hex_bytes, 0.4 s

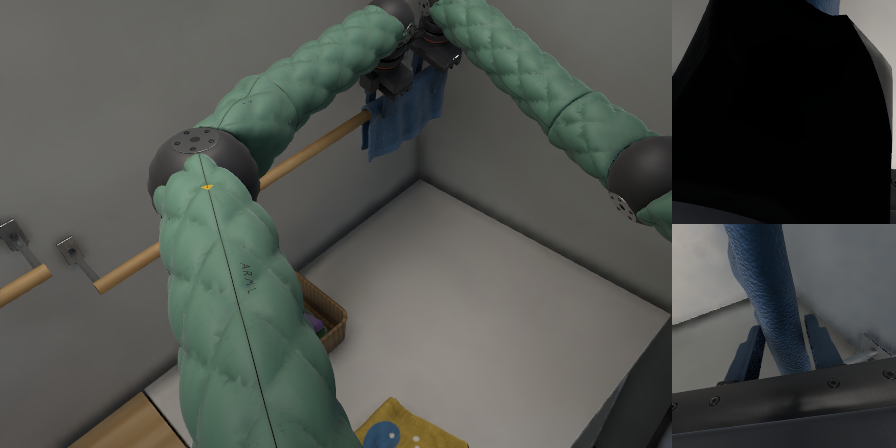R 127 643 1072, -10 95 29, -65 -29 70, 43. L 23 632 974, -10 95 29, 65 29 -70, 35. Base. Camera 1037, -7 70 71, 100 10 0

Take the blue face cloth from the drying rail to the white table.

7FC7FF7F480480A802A8E7F98027F3800800800BCA800800800
